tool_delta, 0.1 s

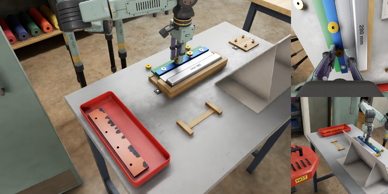R 122 531 719, 0 100 0, 42 0 -91, 24. Base. Camera 603, -1 73 69, 100 1 0

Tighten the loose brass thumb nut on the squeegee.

R499501500500500500510 B500500500
